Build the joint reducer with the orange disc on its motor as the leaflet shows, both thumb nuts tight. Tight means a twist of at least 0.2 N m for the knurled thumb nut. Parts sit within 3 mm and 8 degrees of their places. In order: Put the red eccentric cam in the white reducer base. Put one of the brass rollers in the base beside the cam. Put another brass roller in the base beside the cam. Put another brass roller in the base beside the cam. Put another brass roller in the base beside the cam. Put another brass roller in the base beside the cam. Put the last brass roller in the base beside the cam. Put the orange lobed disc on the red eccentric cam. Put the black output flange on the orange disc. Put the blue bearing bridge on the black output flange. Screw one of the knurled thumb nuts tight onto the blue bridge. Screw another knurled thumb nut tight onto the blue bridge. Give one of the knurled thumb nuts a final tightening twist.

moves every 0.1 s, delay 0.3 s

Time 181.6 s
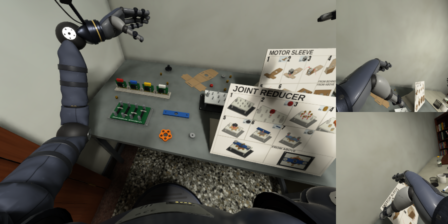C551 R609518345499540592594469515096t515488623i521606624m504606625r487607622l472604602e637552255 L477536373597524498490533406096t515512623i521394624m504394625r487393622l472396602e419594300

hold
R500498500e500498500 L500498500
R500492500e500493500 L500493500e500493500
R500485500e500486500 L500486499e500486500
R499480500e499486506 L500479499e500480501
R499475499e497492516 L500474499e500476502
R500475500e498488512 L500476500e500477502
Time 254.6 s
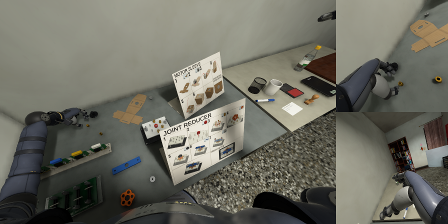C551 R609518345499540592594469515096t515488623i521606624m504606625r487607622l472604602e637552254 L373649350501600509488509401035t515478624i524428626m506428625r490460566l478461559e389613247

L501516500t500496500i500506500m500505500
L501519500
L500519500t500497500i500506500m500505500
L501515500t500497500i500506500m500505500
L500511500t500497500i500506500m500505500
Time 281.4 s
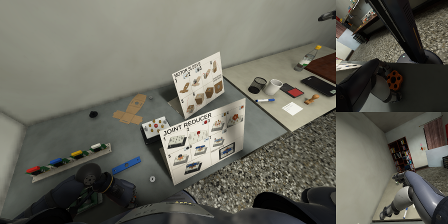C551 R609518345499540592594469515096t515488623i521606624m504606625r487607622l472604602e637552255 L456660258499600501409499542048t515496624i515409626m506457574r490459565l479461558e384605213

L501500499500503500500e503503501
Lt500494500i500504500e503503500
Lt500495500i500506500
Lt500495500i500506500
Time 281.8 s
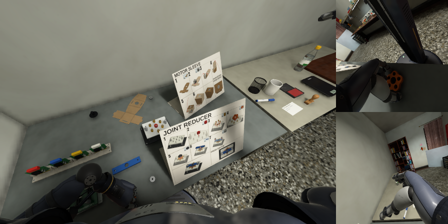C551 R609518345499540592594469515096t515488623i521606624m504606625r487607622l472604602e637552255 L456660257499600501410499544045t515494624i515411625m506457574r490460566l479461560e384605213

Lt500495500i500505500
Li500506500
Lt500499500i500504500
Lt501494500i501508500m500500498r500500498l500500498
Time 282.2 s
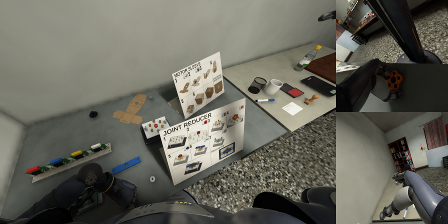C551 R609518345499540592594469515096t515488623i521606624m504606625r487607622l472604602e637552255 L456660257499600501410499544035t515488624i515418625m506457574r490460566l479461560e384606213

Lt501488499i501512499m500500497r500500497l501500497
Lt501487499i501512499m500500497
Lt501485499i501513499m500500497r500500497l501499497
L500499500m500500497r500500497
L500491500m500500497l500500498
L500482502499501499500i501514498m500500497r500500497l500500498
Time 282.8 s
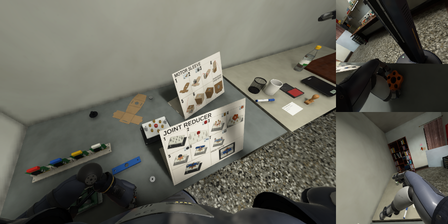C551 R609518345499540592594469515096t515488623i521606624m504606625r487607622l472604602e637552255 L456660257499600501410499544034t515487624i515420625m506457571r490460563l479461557e384606213

L503475514498501496500
L507472527496501492500m500500497r500499497l500499498
L509470535493501488500e510518533
L509470540492501486500m500500497r500499498l500499498e514519537
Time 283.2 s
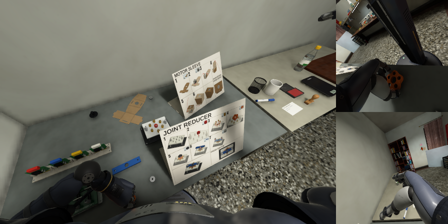C551 R609518345499540592594469515096t515488623i521606624m504606625r487607622l472604602e637552255 L456655258501600500411501545033t515487625i515419625m506457567r490460560l479460554e383605214

L510470542494502488500
L511470543496502492500
L513472544497502496500t500486498m500499499r499499499l500499499
L514474545
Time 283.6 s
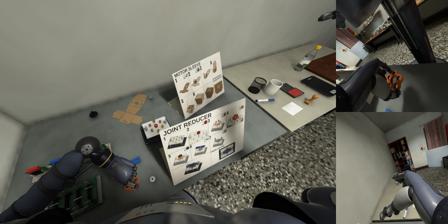C551 R609518345499540592594469515096t515488623i521606624m504606625r487607622l472604602e637552254 L461641274519598490413521546034t515487625i514420625m506457564r490459557l478459552e387612228

L514478546500501500500e513494554
L514483548501502499500e514489552
Re500500500 L514489550500502498500e520490548
L515495550e518486546
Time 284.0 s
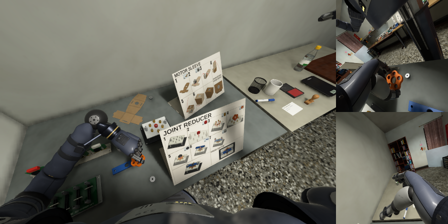C551 R609518345499540592594469515096t515488623i521606624m504606625r487607622l472604602e637552254 L466629294524596486416527547034t515487624i514420625m506456563r490458556l478458551e395616251

L515503550502501502500e519484544
Re500498498 L516508549505502506500e525485540
L516514545508502510500
L515518540510501513500
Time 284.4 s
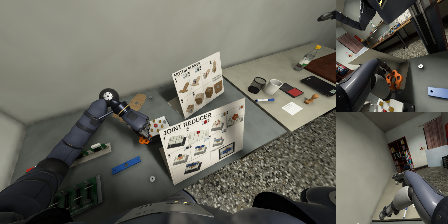C551 R609518345499540591594469515096t515488623i521606624m504606625r487607622l472604602e637552255 L473625316524596485418528549034t515487624i514420625m506456563r490458556l478458551e402611274

L513522536509500513500
L510523531508500511500
L506522518505501506500
L502518507503500502500
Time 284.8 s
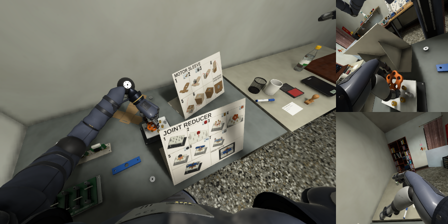C551 R609518345499540592594469515096t515488623i521606624m504606625r487607622l472604602e637552255 L479632336509600495416510554034t515487624i514420625m506456563r490458556l478458551e413604290

L500511501
L499504499501500500500
hold
hold
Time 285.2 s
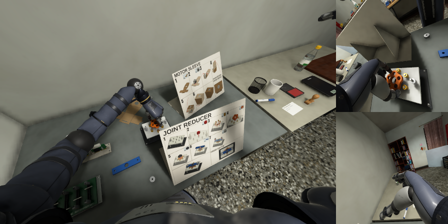C551 R609518345499540592594469515096t515488623i521606624m504606625r487607622l472604602e637552254 L481641343500600500416500554034t515487624i514420625m506456563r490458556l478458551e420602295

hold
hold
hold
L500500500
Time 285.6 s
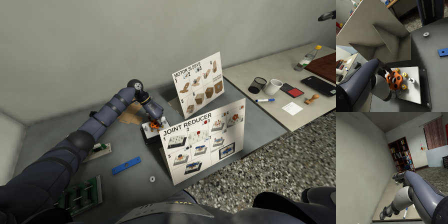C551 R609518345499540592594469515096t515488623i521606624m504606625r487607622l472604602e637552255 L481641343500600501416500554034t515487624i514420625m506456563r490458556l478458551e420602294

L501501500
L501502500
L500504500
L500505500
L500505500
L500505500
L500505500
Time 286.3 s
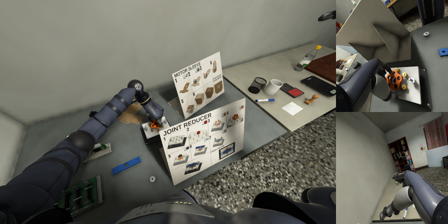C551 R609518345499540592594469515096t515488623i521606624m504606625r487607622l472604602e637552255 L481642343500600501416500554034t515487624i514420625m506456563r490458556l478458551e420603294

L500505500
L500505500
L500504500
hold
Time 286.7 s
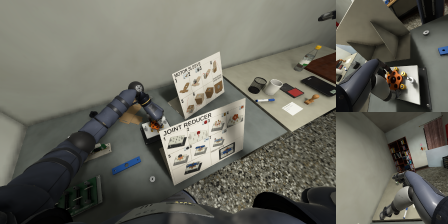C551 R609518345499540592594469515096t515488623i521606624m504606625r487607622l472604602e637552255 L481644343500600501416500554034t515487624i514420625m506456563r490458556l478458551e421603294

hold
hold
Lt500493500i501507500
L500501500t500499500i500500501
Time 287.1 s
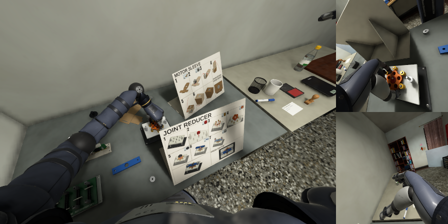C551 R609518345499540592594469515096t515488623i521606624m504606625r487607622l472604602e637552255 L481646343500600501416500554034t515487624i514420625m506456563r490458556l478458551e421604294

L500500500t500502500i500498500
L500498499t500503500i500498500
L500493500t500504500i500497499
L499487500499500500500t500506500i500494500m500501503r500500502l500501501
L498480500498498499500t500504500i500495500m500500506l500500503
L497476501498497496500m500500506r500501506l500501503
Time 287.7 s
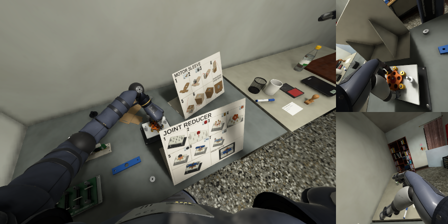C551 R609518345499540592594469515096t515488623i521606624m504606625r487607622l472604602e637552255 L481646343500600501416500554037t515489624i515418626m506456563r490458556l478458551e421604294

L494476502496495493500m500500506r500501504l501502506
L490480503494493491500m500500505
L487486504495493491500m500500504r500500502l500500503
L487491504496494493500m500500503r500500502l500500502
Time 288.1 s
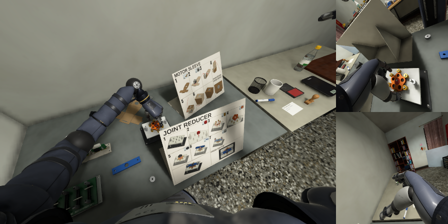C551 R609518345499540592594469515096t515488623i521606624m504606625r487607622l472604602e637552255 L480638343503600499415503552045t515494625i515412625m506456568r490458559l478459553e419602294

L488495503497496495500
L490499502498497497500r500500502l501501502
L494501501r500500502
L498500501500500499500
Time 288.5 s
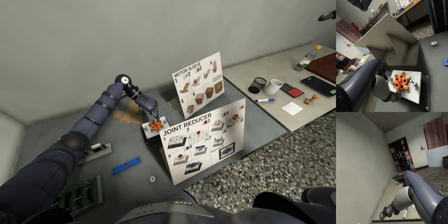C551 R609518345499540592594469515096t515488623i521606624m504606625r487607622l472604602e637552255 L476631344516598493411518543045t515494625i515412625m506456573r490459563l478460558e415602293

hold
Lr500501501
hold
Lt500502500i501497500m500500504
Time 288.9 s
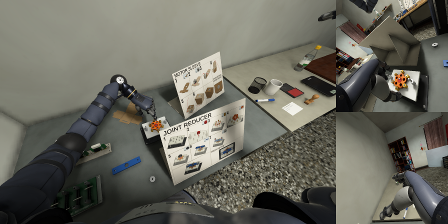C551 R609518345499540592594469515096t515488623i521606624m504606625r487607622l472604602e637552255 L473630345520598491411521540045t515494625i515412625m506456574r490459565l479461560e414602292

Lt500507500i504491500m499495522
Lt500513499i506489500m498473543
Lt500515499i506488500m499448546
Lt500512499i505493500m499447529
Li504494499m502461509
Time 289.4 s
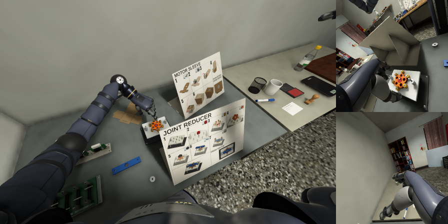C551 R609518345499540592594469515096t515488623i521606624m504606625r487607622l472604602e637552255 L473630345520598491411521540057t515501625i518404626m505452597r490460566l479461560e414602292

Lm502481500
hold
hold
Li500499500
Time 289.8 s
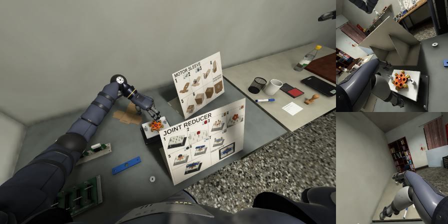C551 R609518345499540592594469515096t515488623i521606624m504606625r487607622l472604602e637552255 L473630345520598491411521540096t515512623i523396625m505399626r490460566l479461560e414602292

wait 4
L490500502500497500500t500496502i500502501m500502500
L479500505500493500500t500484502i500510501m500510500
L470500507499489498500t500483502i500512501m500512500
L464500509498486496500i500511500m500511500
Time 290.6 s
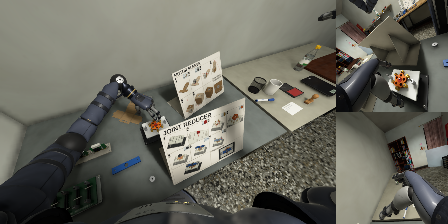C551 R609518345499540592594469515096t515488623i521606624m504606625r487607622l472604602e637552255 L473630345520598491411521540096t515512623i524396625m506394626r490460566l479461560e414602292

L462501510498484495500t500491499i500509499m500511499
L464501509499484494500t500490500i500509500m500512500
L466500508500483495500t500488500i500510500m500512500
L468500508500482496500t500490500i500512500m500512500
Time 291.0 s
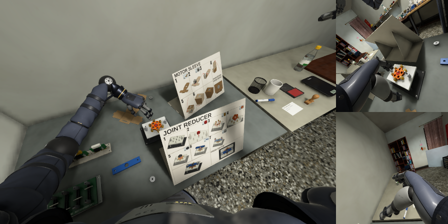C551 R609518345499540592594469515096t515488623i521606624m504606625r487607622l472604602e637552255 L461630348524597493407525526074t515496625i524408626m506405626r490460566l479461560e407602287

L469500507500482497500t500500499i500500499m500501500e481500481
Re500500500 L470500507500482498500t501495499i500502499m500503499r500499499l500500499
L471500507500482499500t500502500i500501500m500501500r500499500l501500500
L472500507500482500500t500496500i500506500m500504500r500500499l500500499
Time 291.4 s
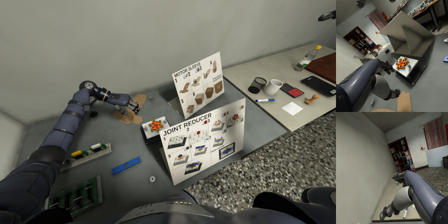C551 R609518345499540592594469515096t515488623i521606624m504606625r487607622l472604602e637552255 L446630352532595500405532500049t515484625i524420626m506419625r490460566l479461560e399604279

L472500507500482500500t500499500i500502500r500500501l501500500
L473500506501482500500t500497500m500501500
L474501506501482500500t500493499i500503500m500503499r500500499l500500499
L474501506500481500500t500499500i500501500m500501500r501500500l499500500
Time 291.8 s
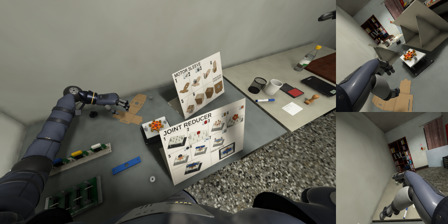C551 R609518345499540592594469515096t515488623i521606624m504606625r487607622l472604602e637552254 L433630355533594509410534474045t515483624i524423625m506422625r490459566l479461560e392604271

L473501506500481500500t500495500i500503500m500503500r500500499l500500499
L473501506501482500500t500503501i500500501m500501501r500500501l500500501
L474501506501482499500
L474502507501482500500
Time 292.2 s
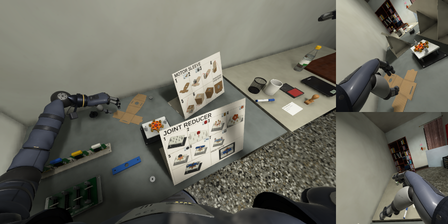C551 R609518345499540592594469515096t515488623i521606624m504606625r487607622l472604602e637552255 L421631358529594518421534450037t515478624i524426625m506425625r490460565l479461559e387605263

L473503507500482500500
L472503507500482500500
L472503508499482501500
L472504508497482502500
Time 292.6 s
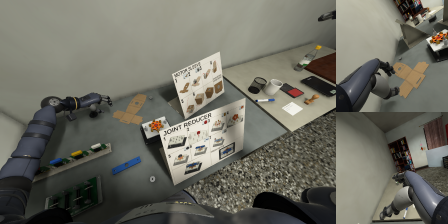C551 R609518345499540592594469515096t515488623i521606624m504606625r487607622l472604602e637552255 L409631362523594526438535430039t515480625i524425626m506426625r490460566l478461560e384605256

L472505508495483503500
L473507509492484504500
L473510509490485504500
L474512509490486503500
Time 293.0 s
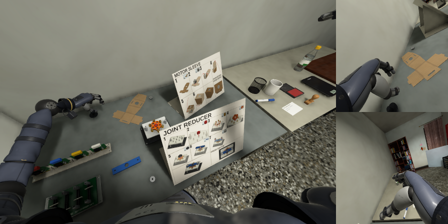C551 R609518345499540592594469515096t515488623i521606624m504606625r487607622l472604602e637552255 L396633365515595529459533415040t515480625i524426626m506426626r490460566l478461560e383604254

L476516508490487503500
L478517508491489502500
L482514506494492501500
L487510504498495501500
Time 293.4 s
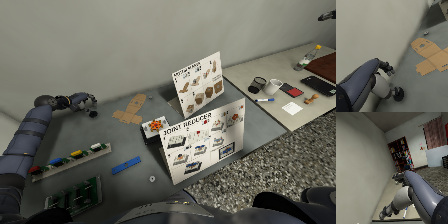C551 R609518345499540592594469515096t515488623i521606624m504606625r487607622l472604602e637552255 L383637368505598518479518404040t515480625i524426626m506426626r490460566l478461560e382601259

L492506502499497501500
hold
hold
L500500500
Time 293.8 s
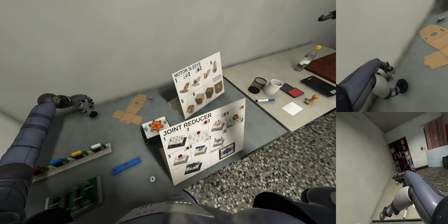C551 R609518345499540592594469515096t515488623i521606624m504606625r487607622l472604602e637552254 L375644371501600509492509401040t515480625i524426626m506426626r490460566l478461560e384600265

hold
hold
L500507500t500495500i500507500m500505500
L500515500t500494500i500508500
L501520499i500508499m500505500
